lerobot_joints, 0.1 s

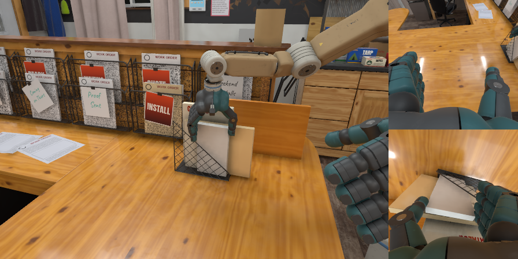R joints 30 42 60 27 -99 20, 514 -592 229, -11 -17 -98, 84 -54 0, 117, tips 0 -76 180, 43 67 184, 14 67 184, -14 67 184, -43 67 184. L joints 31 -1 103 30 -83 62, 652 10 448, 58 -58 -57, -73 -68 -5, 156, tips 0 97 180, 43 -93 183, 14 -93 183, -14 -93 183, -43 -93 183. Torso joints 711. Camera 1005 197 653, -42 -81 -41, -88 47 0
{"right_j1.pos": 29.7, "right_j2.pos": 42.1, "right_j3.pos": 59.7, "right_j4.pos": 27.4, "right_j5.pos": -98.9, "right_j6.pos": 19.9, "right_grip.pos": 75, "right_thumb_x.pos": 0.0, "right_thumb_y.pos": -75.5, "right_thumb_z.pos": 180.4, "right_index_x.pos": 42.7, "right_index_y.pos": 67.1, "right_index_z.pos": 184.0, "right_middle_x.pos": 14.2, "right_middle_y.pos": 67.0, "right_middle_z.pos": 184.0, "right_ring_x.pos": -14.2, "right_ring_y.pos": 67.0, "right_ring_z.pos": 184.0, "right_little_x.pos": -42.7, "right_little_y.pos": 67.2, "right_little_z.pos": 184.0, "left_j1.pos": 31.3, "left_j2.pos": -0.9, "left_j3.pos": 102.6, "left_j4.pos": 30.3, "left_j5.pos": -82.9, "left_j6.pos": 61.7, "left_grip.pos": 100, "left_thumb_x.pos": 0.0, "left_thumb_y.pos": 96.6, "left_thumb_z.pos": 180.2, "left_index_x.pos": 42.7, "left_index_y.pos": -93.4, "left_index_z.pos": 183.4, "left_middle_x.pos": 14.2, "left_middle_y.pos": -93.4, "left_middle_z.pos": 183.4, "left_ring_x.pos": -14.2, "left_ring_y.pos": -93.4, "left_ring_z.pos": 183.4, "left_little_x.pos": -42.7, "left_little_y.pos": -93.4, "left_little_z.pos": 183.4, "t1.pos": 711.3}

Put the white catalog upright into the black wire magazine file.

{"right_j1.pos": 30.0, "right_j2.pos": 41.8, "right_j3.pos": 58.9, "right_j4.pos": 27.2, "right_j5.pos": -98.6, "right_j6.pos": 19.6, "right_grip.pos": 65, "right_thumb_x.pos": 0.0, "right_thumb_y.pos": -56.4, "right_thumb_z.pos": 182.5, "right_index_x.pos": 42.7, "right_index_y.pos": 59.1, "right_index_z.pos": 184.6, "right_middle_x.pos": 14.2, "right_middle_y.pos": 59.1, "right_middle_z.pos": 184.6, "right_ring_x.pos": -14.2, "right_ring_y.pos": 59.1, "right_ring_z.pos": 184.6, "right_little_x.pos": -42.7, "right_little_y.pos": 59.2, "right_little_z.pos": 184.6, "left_j1.pos": 31.3, "left_j2.pos": -0.9, "left_j3.pos": 102.7, "left_j4.pos": 30.3, "left_j5.pos": -82.9, "left_j6.pos": 61.7, "left_grip.pos": 100, "left_thumb_x.pos": 0.0, "left_thumb_y.pos": 96.6, "left_thumb_z.pos": 180.2, "left_index_x.pos": 42.7, "left_index_y.pos": -93.4, "left_index_z.pos": 183.4, "left_middle_x.pos": 14.2, "left_middle_y.pos": -93.4, "left_middle_z.pos": 183.4, "left_ring_x.pos": -14.2, "left_ring_y.pos": -93.4, "left_ring_z.pos": 183.4, "left_little_x.pos": -42.7, "left_little_y.pos": -93.4, "left_little_z.pos": 183.4, "t1.pos": 711.4}
